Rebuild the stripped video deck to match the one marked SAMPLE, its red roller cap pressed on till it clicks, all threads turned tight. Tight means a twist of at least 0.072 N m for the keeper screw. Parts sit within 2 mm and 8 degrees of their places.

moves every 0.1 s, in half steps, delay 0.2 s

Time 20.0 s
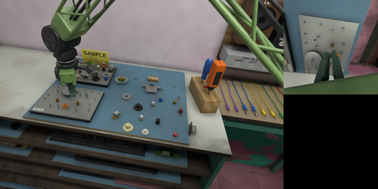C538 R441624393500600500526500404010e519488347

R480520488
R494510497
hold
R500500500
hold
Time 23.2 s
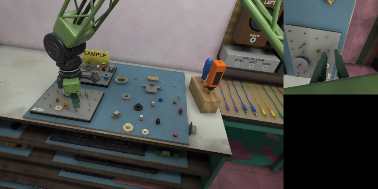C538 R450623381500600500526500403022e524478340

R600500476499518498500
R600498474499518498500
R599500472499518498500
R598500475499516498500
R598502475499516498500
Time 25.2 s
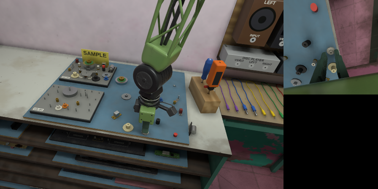C538 R516634364500600500486500401022e545461343

R500508500
hold
R500500500
hold
R500500500500500500478
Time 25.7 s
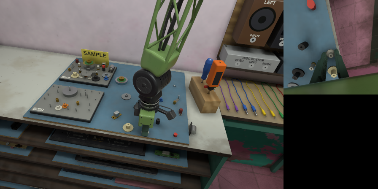C538 R516638364500600500486500401022e543463345

hold
hold
hold
hold
hold
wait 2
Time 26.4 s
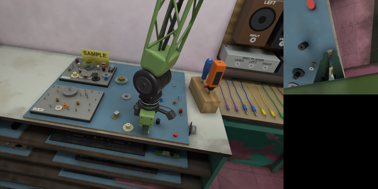C538 R516638364500600500486500401011e543463345

R500496500
R498480501
R492460502
R468446508500506500500
R440446516500512500500
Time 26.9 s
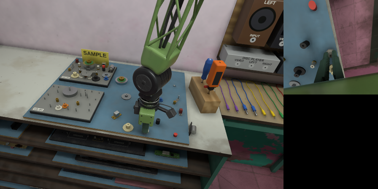C538 R516634364500600500486500401010e544462344

R417462524500516500500
R407478525500518500500
R400490526500520500500
R401494528501520502500
R401500528501520502500
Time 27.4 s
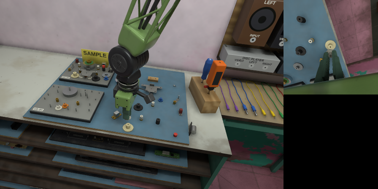C538 R496624370501600500473500404010e544459338

R400502526500520500500
R401502528500518500500
R401500528501518502500
R401500528501520502500
R401502528501520502500
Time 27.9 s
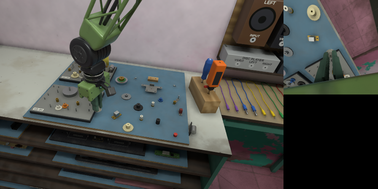C538 R468623377501600500455500411010e532470339

R403504527501518502500
R411506525501516502500
R437516518501512502500
R466524509501506502500
R486516503
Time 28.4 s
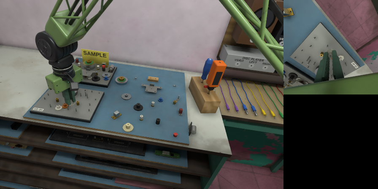C538 R444624383501600500441501419010e520484341

hold
hold
hold
R502504499498502501500
R502508499
R500512500
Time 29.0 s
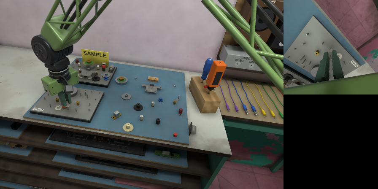C538 R439627385500600501439500421010e516488342

R500512500
R500516500
R500520500
R500522500
R500516500
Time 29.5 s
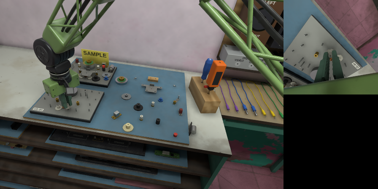C538 R439630385499600500438499421010e516490343

R500508500
hold
hold
R500500500500500500510
hold
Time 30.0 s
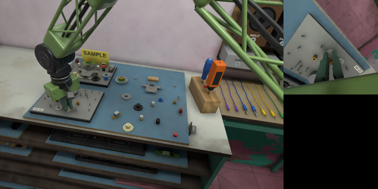C538 R439634385499600500438500421010e514492344

hold
hold
R500490500
R500472500
R516458496
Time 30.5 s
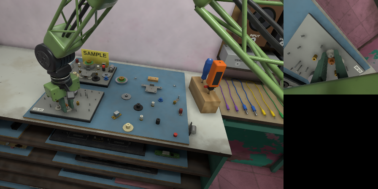C538 R439634385500600500438500421020e514492344

R542452489
R568462482
R584480475
R592496473
R595498474
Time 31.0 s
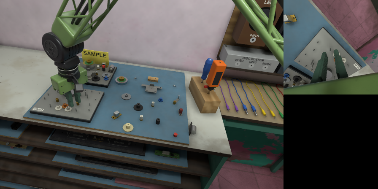C538 R450623382499600500438499421020e522481341

R596500476
R595500474
R594500473
R595502474
R592510476
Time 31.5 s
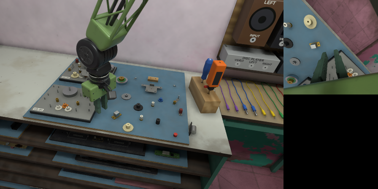C538 R477623374499600500438499421020e535468339

R587522476
R567530480
R537532489
R516528496
hold
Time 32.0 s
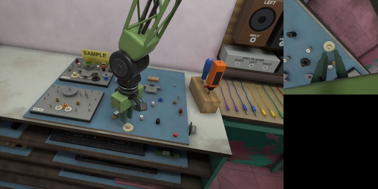C538 R499628369499600500438499421020e543461340

hold
hold
hold
R500500500499500498507
hold
hold
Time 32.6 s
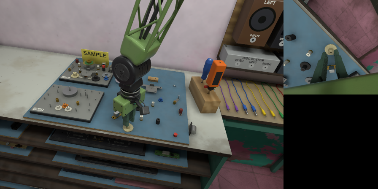C538 R500631368499600500438500421020e541463341

hold
R498504501
R498512501
R498518501
R500522500
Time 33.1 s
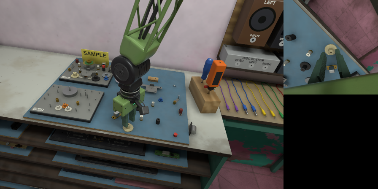C538 R500631368500600499438500421027e541463341

R500520500
R500516500
R500510500
hold
hold
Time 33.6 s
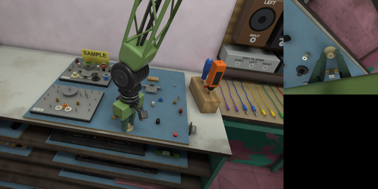C538 R500636368500600499438500421027e538467343

hold
R500500500500500500473
hold
hold
hold
hold
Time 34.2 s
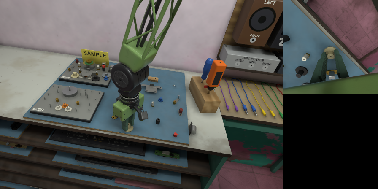C538 R500637368500600499438500421017e538467343

hold
R500490500
R498470501
R480452506
R450446513
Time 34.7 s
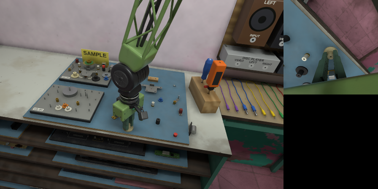C538 R500636369500600499438500421016e538467343

R424456518
R408472522
R401486523
R400496524
R400498526
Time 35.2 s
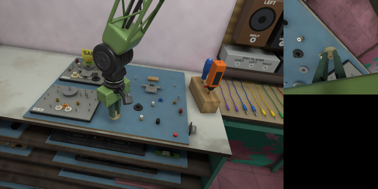C538 R484624372501600499438500421016e538464339

R398502525
R398502525
R400502524
R400500524
R400500524
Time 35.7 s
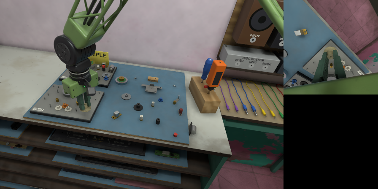C538 R456624379501600499438500421016e525477340

R402502525
R404504524
R420512520
R450522513
R476520506
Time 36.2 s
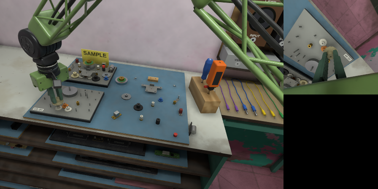C538 R431624385501600499438500421016e512494342

R492510502
hold
hold
hold
R502504499
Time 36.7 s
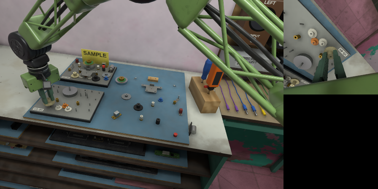C538 R421627387500600499438500421016e508501343

R502508499
R500510500
R500510500
R500514500
R500518500
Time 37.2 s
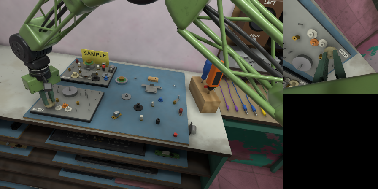C538 R421629387500600499438500421016e507502343

R500518500
R500514500
hold
hold
R500502500500500500511
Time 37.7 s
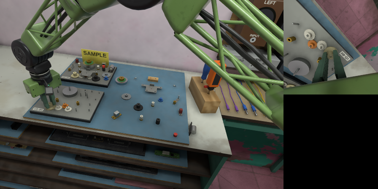C538 R421633387500600499438500421016e506504344

hold
hold
hold
R500494500
R500478500
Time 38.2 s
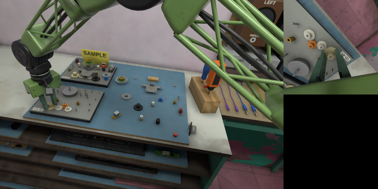C538 R421633387500600499438500421027e506504344

R504458500
R529446503
R557446506
R583462510
R597484512500500500500
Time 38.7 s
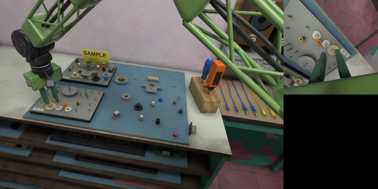C538 R426624387500600500438500421027e510498343

R601496512
R603496511
R604500513
R604500513
R603498511
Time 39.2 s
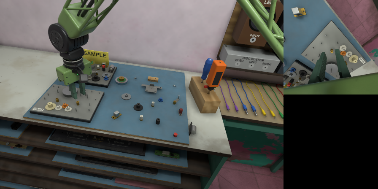C538 R453620391499600500438499421027e525481345

R603500511
R603500511
R604502513
R601504512
R601512512
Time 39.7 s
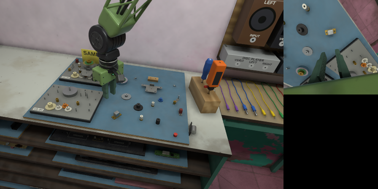C538 R482620394499600500438499421027e540469349

R594526511
R582538509
R553542506
R526536502
R507524501
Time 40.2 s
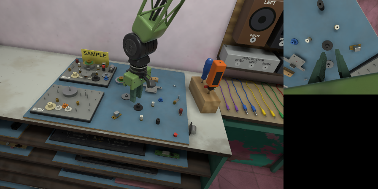C538 R507627397499600500438499421027e551464356

hold
R500498500
hold
R500502500
R500508500
R501514502
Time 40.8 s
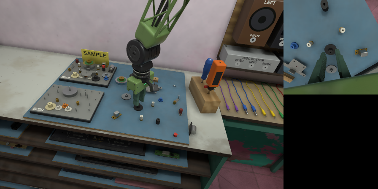C538 R509631398500600500438500421027e551467359

R501520502
R500522500
R498518501
R498512501
R500506500
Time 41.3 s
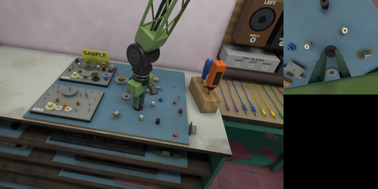C538 R509635398500600500438500421027e549470361

hold
hold
R500500500502500499473
hold
R500500500500500500500
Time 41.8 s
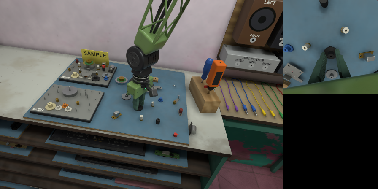C538 R509637398500600500438500421027e548471362

hold
hold
hold
R500498500
R499482498
R495462498
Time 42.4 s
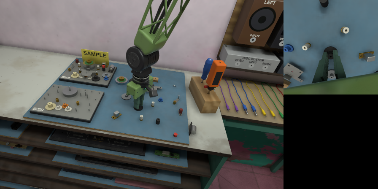C538 R509637398500600500438500421015e548471361

R471450493
R443450487
R423462482
R413474481
R406490480
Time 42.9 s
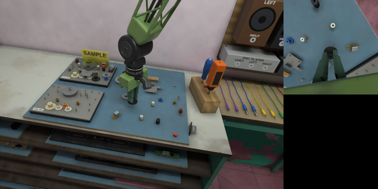C538 R500626396500600500438500421015e549466355

R406496480
R405500478
R405500478
R405500478
R407502479
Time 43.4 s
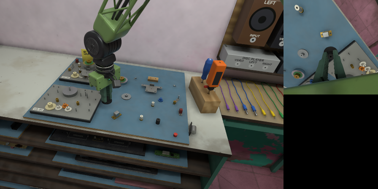C538 R474623390501600500438501421015e537471348

R410504480
R417506481
R443514487
R469522494
R488516499
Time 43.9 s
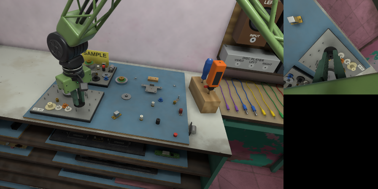C538 R450624384501600500438501421015e523480342

hold
R502500499
hold
hold
R500504500
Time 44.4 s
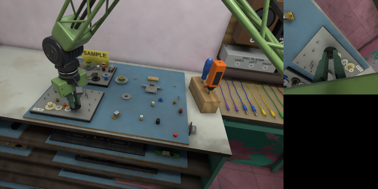C538 R448627383500600500438500421015e520484342

R500508500
R500510500
R500510500
R500516500
R500518500
